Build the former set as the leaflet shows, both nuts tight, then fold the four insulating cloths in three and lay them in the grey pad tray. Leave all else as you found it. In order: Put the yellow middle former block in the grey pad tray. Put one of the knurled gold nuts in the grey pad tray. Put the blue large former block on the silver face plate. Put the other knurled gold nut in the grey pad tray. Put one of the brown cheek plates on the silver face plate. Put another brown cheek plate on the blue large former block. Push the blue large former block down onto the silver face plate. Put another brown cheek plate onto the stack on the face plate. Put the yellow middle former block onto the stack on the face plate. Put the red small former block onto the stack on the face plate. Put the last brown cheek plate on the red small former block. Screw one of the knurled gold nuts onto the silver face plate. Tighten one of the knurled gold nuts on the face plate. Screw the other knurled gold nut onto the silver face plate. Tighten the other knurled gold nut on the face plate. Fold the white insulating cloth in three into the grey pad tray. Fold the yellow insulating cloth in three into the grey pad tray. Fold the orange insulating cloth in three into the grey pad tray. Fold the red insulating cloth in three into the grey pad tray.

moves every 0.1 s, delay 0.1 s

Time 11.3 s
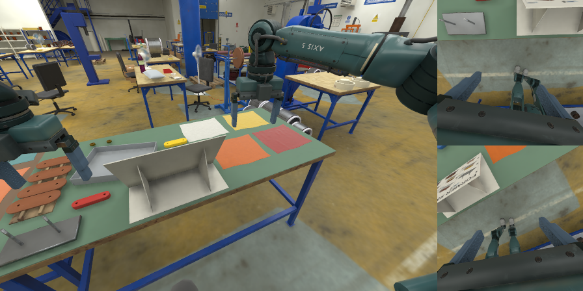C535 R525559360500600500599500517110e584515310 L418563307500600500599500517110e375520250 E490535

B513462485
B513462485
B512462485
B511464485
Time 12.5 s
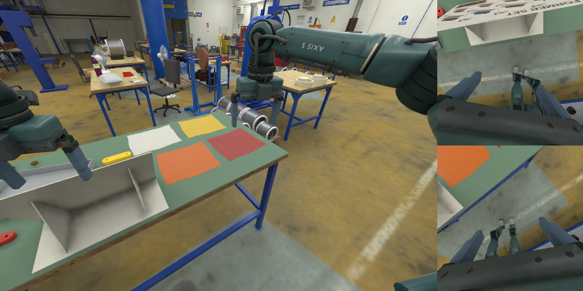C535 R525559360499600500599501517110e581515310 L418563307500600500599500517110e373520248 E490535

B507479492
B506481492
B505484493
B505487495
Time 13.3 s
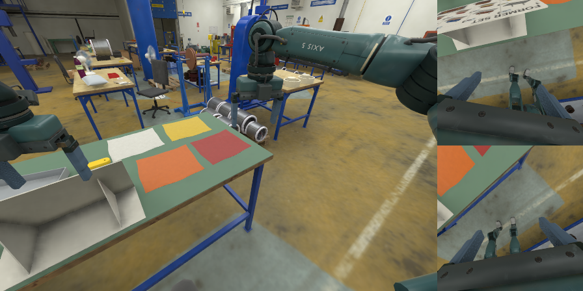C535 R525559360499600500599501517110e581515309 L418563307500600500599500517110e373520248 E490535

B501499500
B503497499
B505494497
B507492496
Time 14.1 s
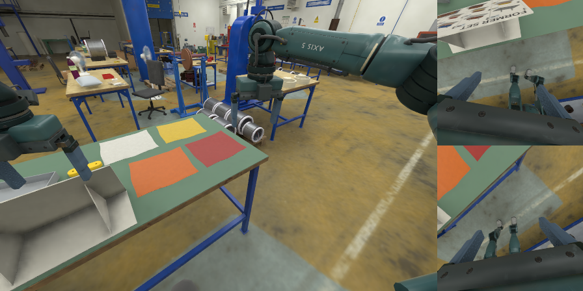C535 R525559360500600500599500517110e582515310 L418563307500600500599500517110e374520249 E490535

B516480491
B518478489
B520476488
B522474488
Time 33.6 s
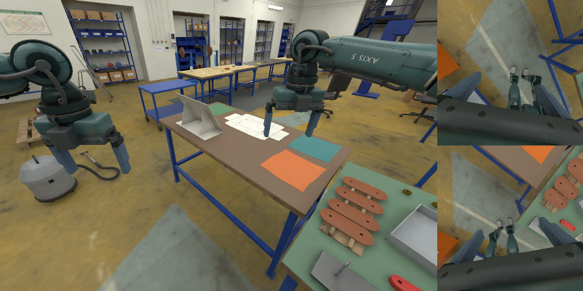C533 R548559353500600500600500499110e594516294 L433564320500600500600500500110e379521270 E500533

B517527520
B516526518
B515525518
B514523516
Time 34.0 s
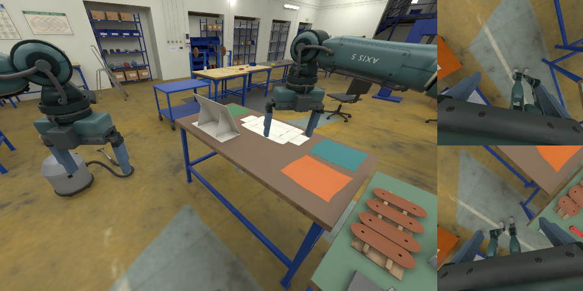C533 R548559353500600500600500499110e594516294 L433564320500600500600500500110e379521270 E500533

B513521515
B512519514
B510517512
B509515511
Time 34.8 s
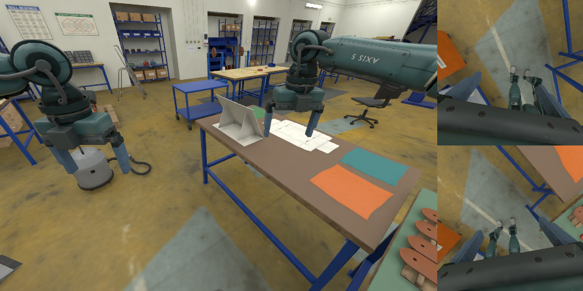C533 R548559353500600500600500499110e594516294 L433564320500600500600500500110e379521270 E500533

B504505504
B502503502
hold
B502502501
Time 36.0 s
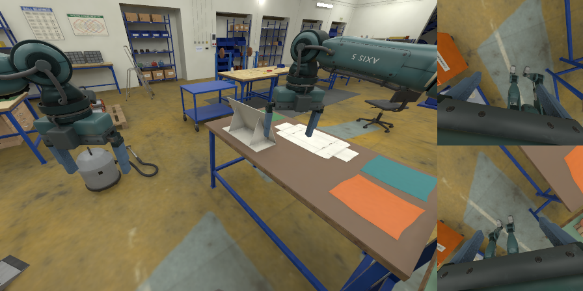C533 R548559353499600500600501499110e593516297 L433564320500600500600500500110e377521272 E500533

B546521510
B550523511
B555524512
B557525513
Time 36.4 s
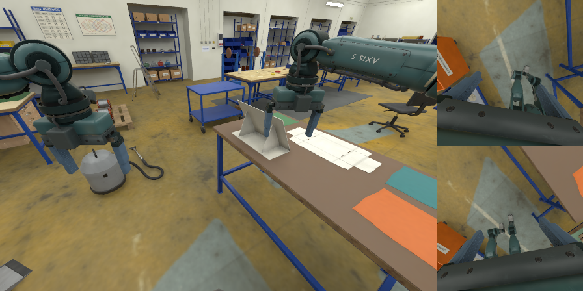C533 R548559353499600500600501499110e594516294 L433564320500600500600500500110e378521270 E500533

B559527513
B561528513
B563528514
B565529514
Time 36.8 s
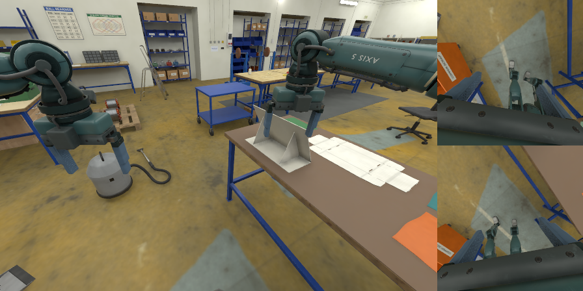C533 R548559353500600500600500499110e594516294 L433564320500600500600500500110e379521270 E500533

B565529514
B566530514
B566530515
B564529514
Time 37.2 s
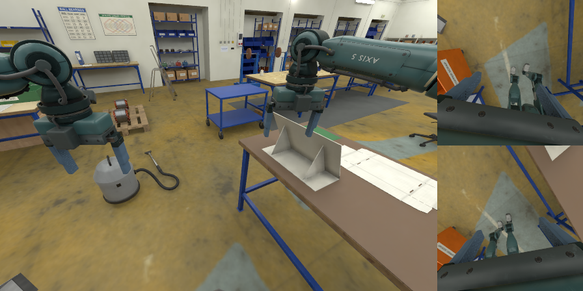C533 R548559353499600500600501499110e594516294 L433564320500600500600500500110e378521270 E500533

B564529514
B561528513
B560527513
B557525513
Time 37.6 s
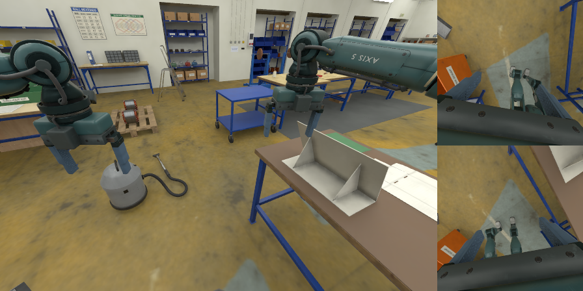C533 R548559353499600500600501499110e594516294 L433564320500600500600500500110e378521270 E500533

B555524512
B551523511
B547521511
B543519510
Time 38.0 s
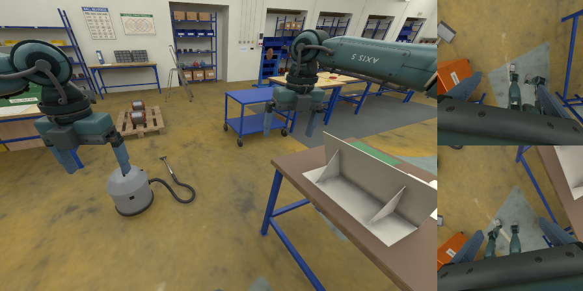C533 R548559353500600500600500499110e594516294 L433564320500600500600500500110e379521270 E500533

B539517508
B534515507
B529513506
B524511505
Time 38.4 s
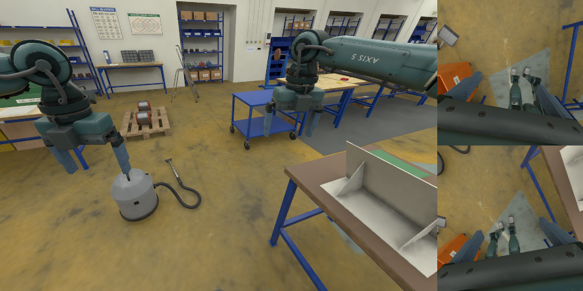C533 R548559353500600500600500499110e593516296 L433564320500600500600500500110e378521271 E500533

B519508504
B513506503
B508503502
hold
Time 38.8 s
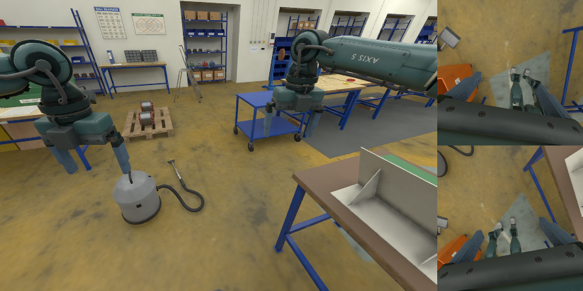C533 R548560353500600500600500499110e594516293 L433564320500600499600500500110e379521269 E500533

hold
L501499498497500500500
L500500498493500500500
L500501498489500500500
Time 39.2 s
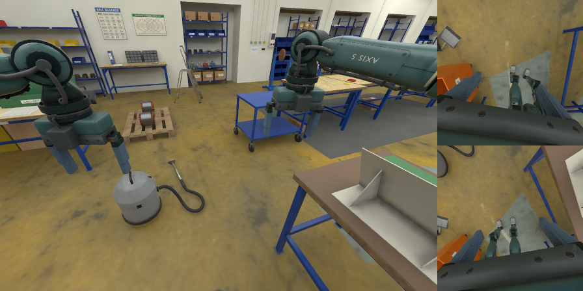C533 R548559353500600500600500499110e594516294 L433564320500600498600500500110e379521270 E500533

L500500497487500500500
L500499496486500500500
L500499496486500500500
L500500497486500500500
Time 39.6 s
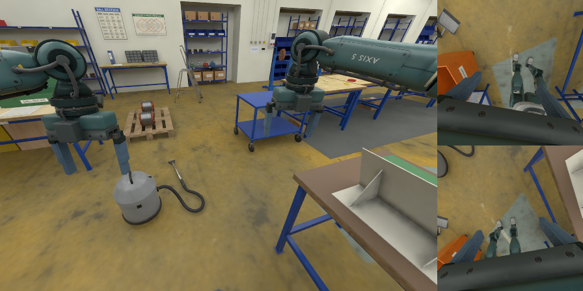C533 R548559353500600500600500499110e594516294 L433564318500598479600500500110e382520275 E500533

L500499497486500500500
L500499497489500501500e510494509
L500499498493500501500
L500499499497500500500
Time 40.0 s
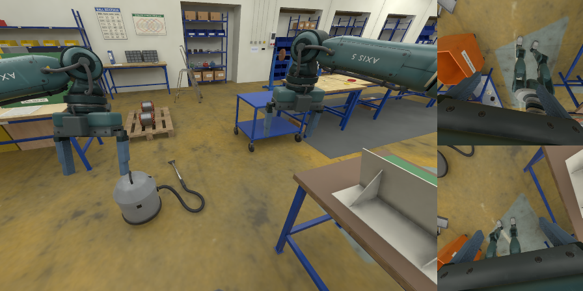C533 R548559353500600500600500499110e594516294 L433564317500592460600500500110e387519280 E500533

hold
hold
hold
B501500500
B504501499
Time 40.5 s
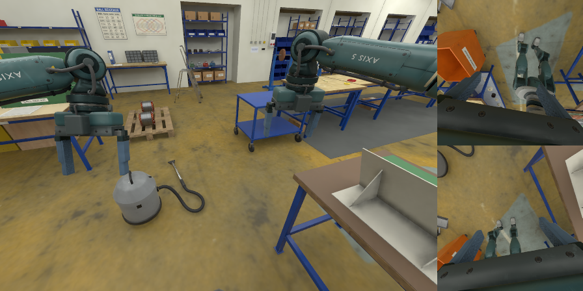C533 R548559353500600500600500499110e594516294 L433563317500591458600500500110e387519281 E500533

B509501498
B516502496
B522503494
B528504492
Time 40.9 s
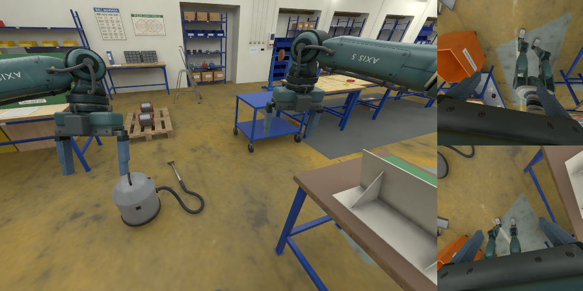C533 R548559353500600500600500500110e594516294 L433563317500591458600500500110e387519281 E500533

B534504491
B541505490
B545506488
B550506487
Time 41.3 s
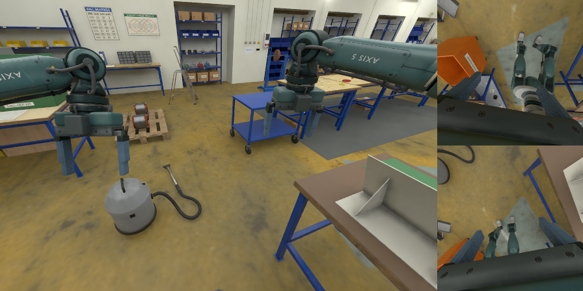C533 R548559353499600500600501499110e594516294 L433563317500591458600500500110e387519281 E500533

B555507485
B558507484
B562508483
B565508483
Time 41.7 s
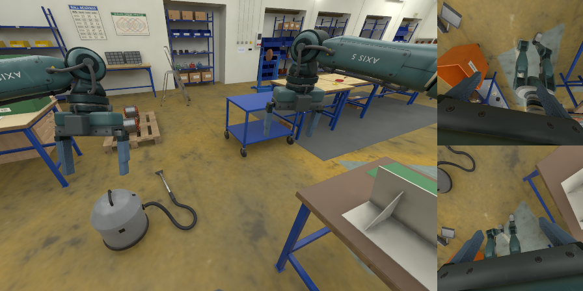C533 R548559353500600500600500499110e594516294 L433563317500591458600500500110e387519281 E500533

B568508482
B569508482
B570508482
B571509481
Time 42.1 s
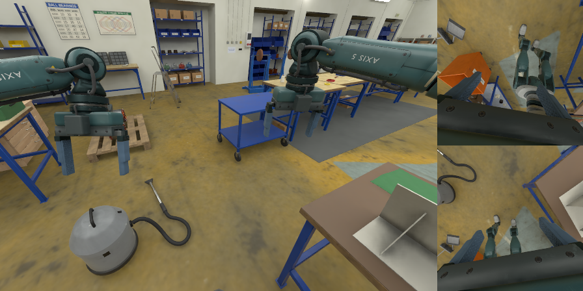C533 R548559353500600500600500499110e594516297 L433563317500591458600500500110e387519285 E500533

B570509481
B569508482
B569508482
B568508482
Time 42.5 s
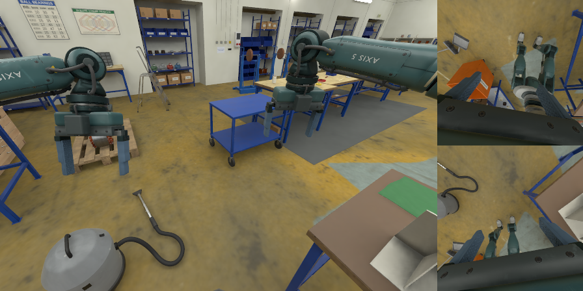C533 R548559353500600500600500499110e594516294 L433563317500591458600500500110e388519281 E500533

B566508482
B561507484
B558507485
B554507485
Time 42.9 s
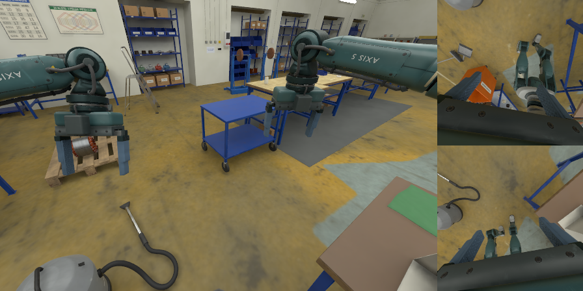C533 R548560353500600500600500499110e594516296 L433564317500591458600500500110e388519284 E500533

B550506486
B546506488
B540505490
B535505491
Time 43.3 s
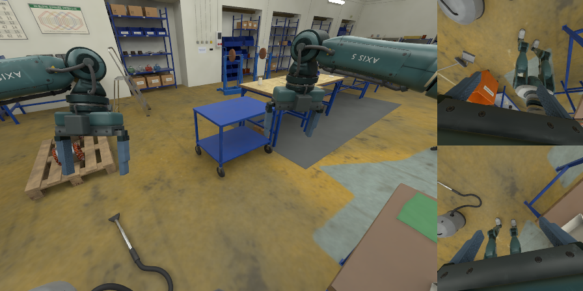C533 R548560353500600500600500499110e594516293 L433564317500591458600500500110e387519280 E500533

B528504492
B522503494
B516502496
B510501497
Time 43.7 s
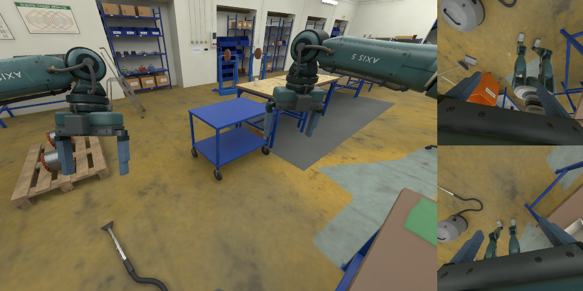C533 R548560353500600500600500499110e594516293 L433564317500591458600500500110e388519280 E500533

hold
B504500499
B510501497
B518502493
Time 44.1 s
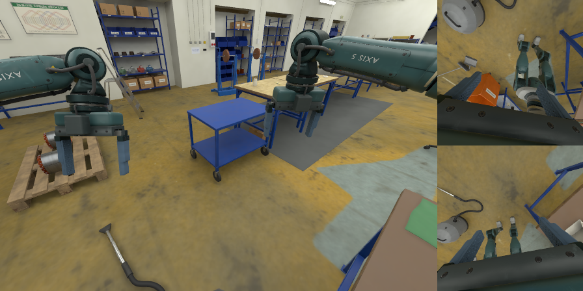C533 R548559353500600500600500499110e594516294 L433563317500591458600500500110e387519281 E500533

L500501503499500500500 B525503491
L500501502 B532504489
B538504486
B544505484
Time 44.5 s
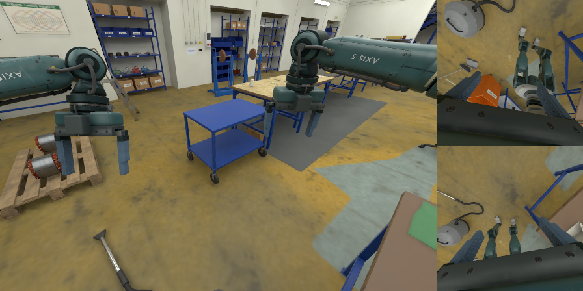C533 R548559353500600500600500499110e594516294 L433563317500590457600500500110e387519281 E500533

B549505482
B553505481
B557506479
B561507478
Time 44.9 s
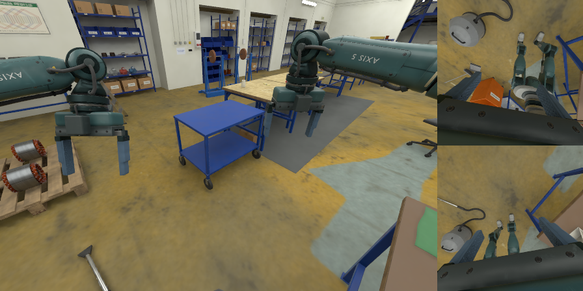C533 R548559353500600500600500499110e594516294 L433564317500590457600500500110e388519281 E500533

B565507476
B567506476
B568506475
B570507474
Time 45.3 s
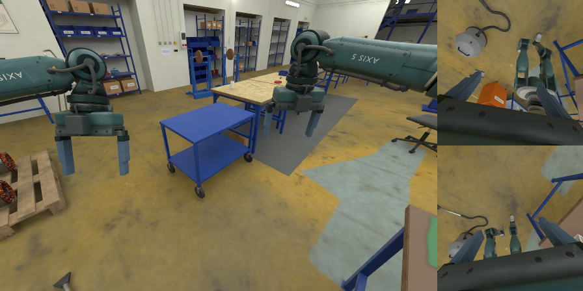C533 R548559353500600500600500499110e594516294 L433564317500590457600500500110e388519281 E500533

B571507474
B570507475
B569506475
B568506475
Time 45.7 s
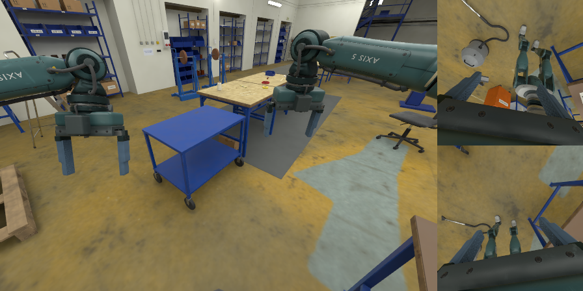C533 R548560353500600500600500499110e594516293 L433564317500590457600500500110e388519280 E500533

B564506476
B561507478
B559506479
B554505480
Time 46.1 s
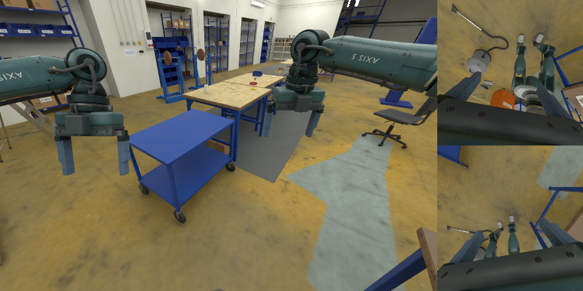C533 R548559353499600500600501499110e594516294 L433563317500590457600500500110e388519281 E500533

B549505482
B544505484
B538504486
B532504488
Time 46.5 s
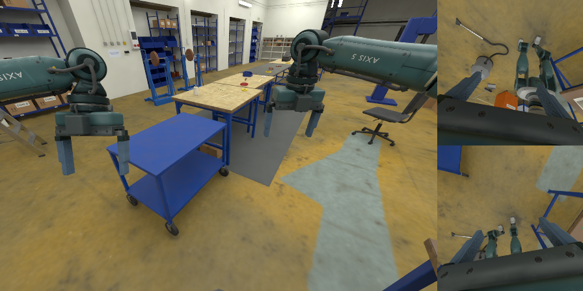C533 R548560353499600500600501499110e594516294 L433564317500590457600500500110e387519281 E500533

B525503491
L500499498 B518502493
B512501496
hold
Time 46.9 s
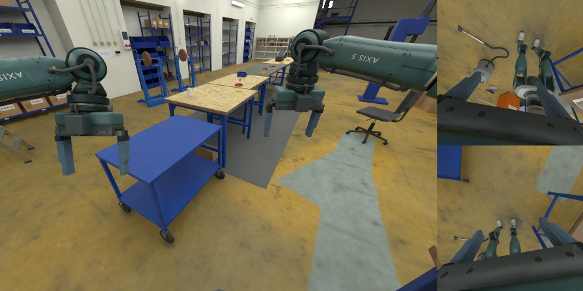C533 R548560353499600500600501499110e594516294 L433564317500590457600500500110e388519282 E500533

B504500498
B508500495
B515499492
B522499489
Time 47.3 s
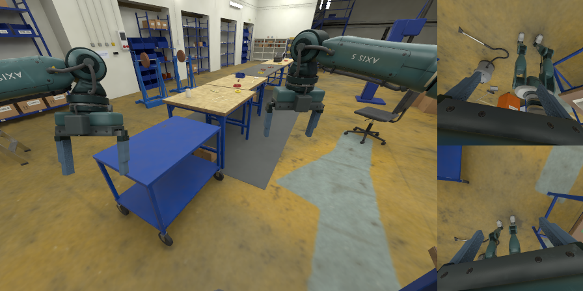C533 R548559353500600500600500500110e594516295 L433563317500591458600500500110e388519282 E500533

B529499485
B535498482
B541497479
B546497476
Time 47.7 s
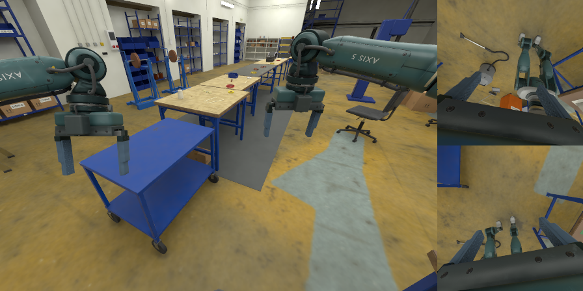C533 R548559353500600500600500499110e594516294 L433563317500591457600500500110e388519281 E500533

B550497474
B555496472
B559496470
B562496468
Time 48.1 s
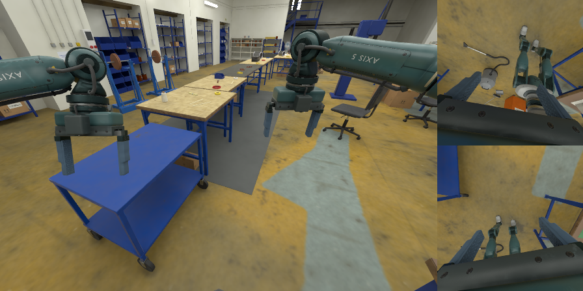C533 R548559353500600500600500499110e594516294 L433563317500590457600500500110e388519281 E500533

B564495466
B568495464
B570495463
B571495463
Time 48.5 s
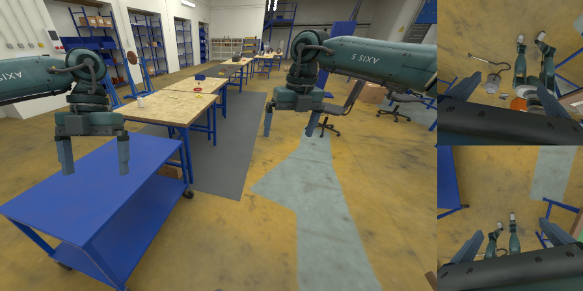C533 R548559353500600500600500499110e594516294 L433563317500590457600500500110e388519281 E500533

B571494463
B570494464
B571494463
B569495464
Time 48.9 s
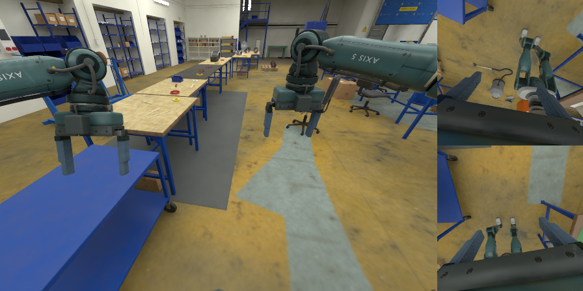C533 R548559353500600500600500499110e594516294 L433563317500590457600500500110e388519281 E500533

B567495465
B564496467
B561496468
B558496470
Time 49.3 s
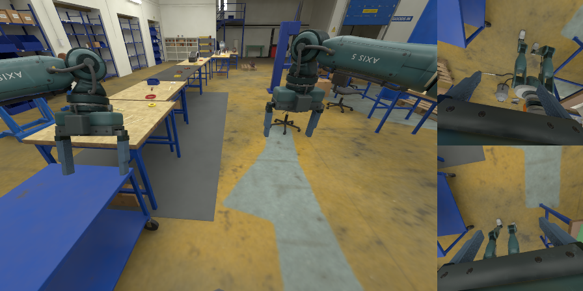C533 R548559353499600500600501499110e594516294 L433563317500590457600500500110e388519281 E500533

B553496473
B549497475
B544497477
B538498479
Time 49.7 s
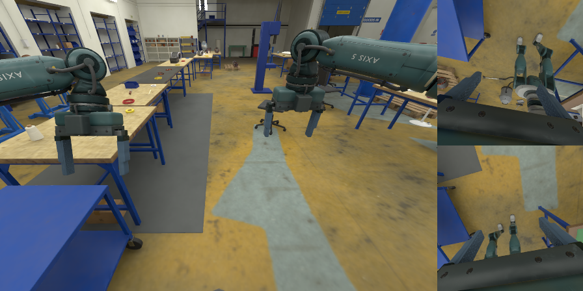C533 R548559353499600500600501499110e594516294 L433563317500590457600500500110e387519281 E500533

B533498482
B527498486
B520499490
B513500493
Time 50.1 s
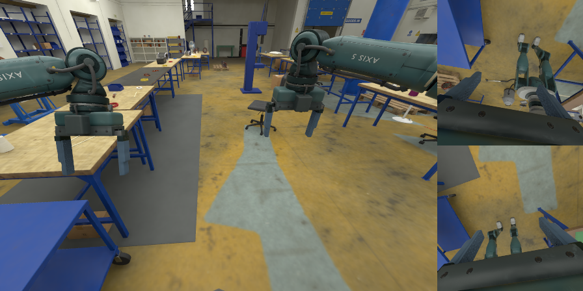C533 R548559353499600500600501499110e594516294 L433563317500590457600500500110e388519281 E500533

B507500496
hold
hold
B500500500
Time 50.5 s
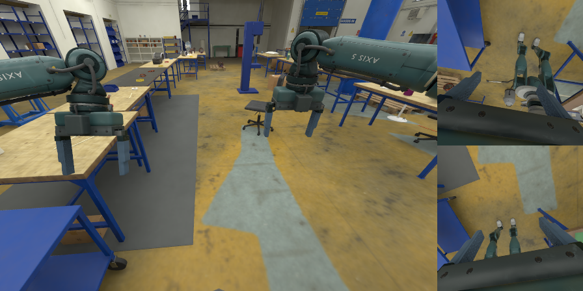C533 R548559353499600500600501499110e594516294 L433563317500590457600500500110e388519281 E500533

B504500498
B509500494
B514500490
B520500486
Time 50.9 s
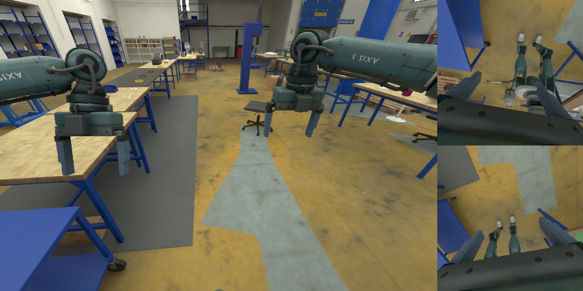C533 R548559353500600500600500500110e594516294 L433563317500591457600500500110e388519281 E500533

B526500481
B531500478
B535499475
B541499471
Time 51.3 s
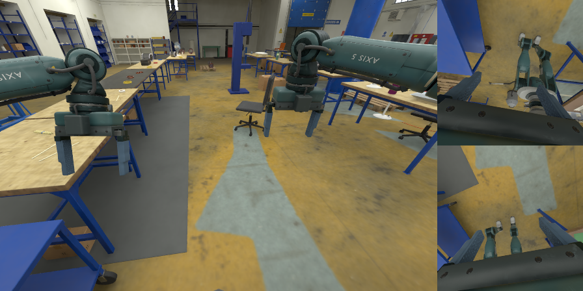C533 R548559353500600500600500499110e594516294 L433563317500590457600500500110e388519281 E500533

B545499467
B550499464
B554499461
B558498458
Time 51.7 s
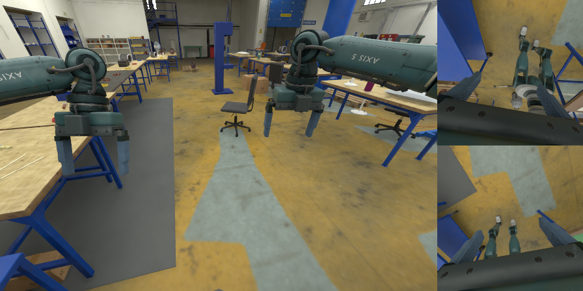C533 R548559353500600500600500499110e594516294 L433563317500590457600500500110e388519281 E500533

B560498456
B564498454
B566498453
B568497451
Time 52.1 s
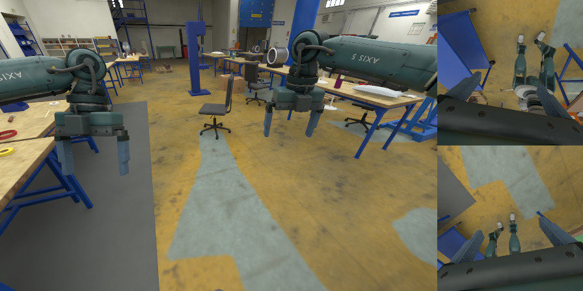C533 R548559353499600500600501499110e594516294 L433563317500590457600500500110e388519281 E500533

B570497449
B572497448
B572497448
B572497448
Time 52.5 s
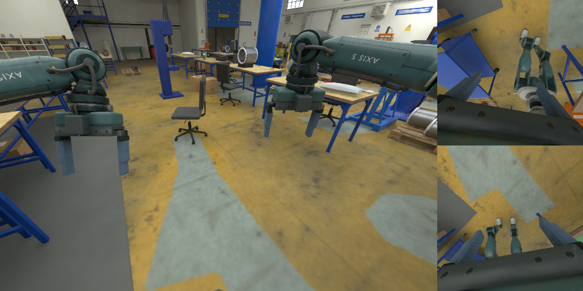C533 R548559353499600500600501499110e594516294 L433563317500590457600500500110e388519281 E500533

B572497448
B572497448
B570497449
B569498450
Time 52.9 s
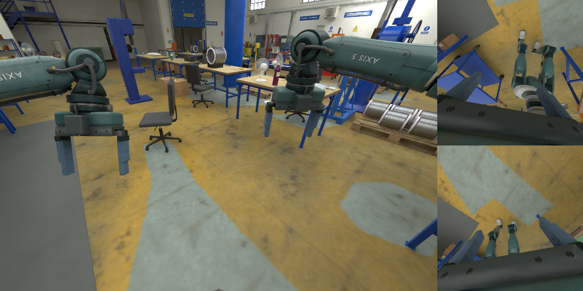C533 R548559353499600500600501499110e596516296 L433563317500590457600500500110e389519287 E500533

B566498452
B565498454
B562498455
B559498457
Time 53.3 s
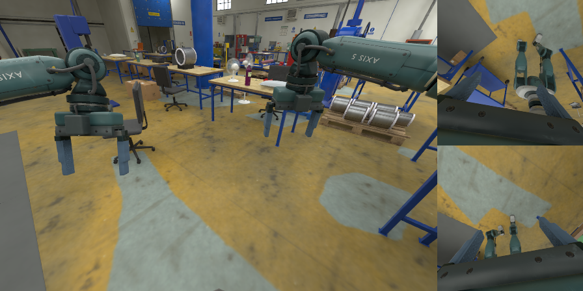C533 R548559353499600500600501499110e594516294 L433563317500590457600500500110e388519281 E500533

B555498460
B551499464
B546499466
B543499469
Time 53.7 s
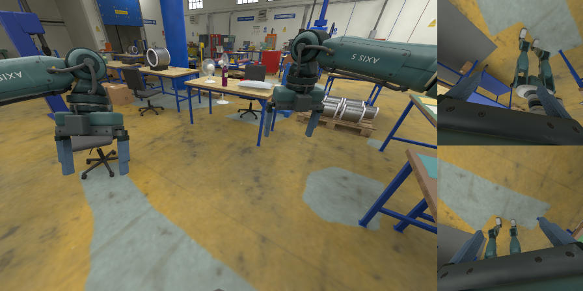C533 R548560353499600500600501499110e594516293 L433563317500590457600500500110e387519281 E500533

B538499473
B533500476
B528500480
B522500484
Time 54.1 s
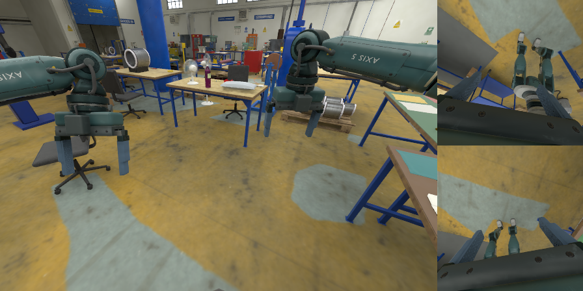C533 R548560353499600500600501499110e594516293 L433563317500590457600500500110e387519281 E500533

B516500488
B510500492
B505500497
B503500499
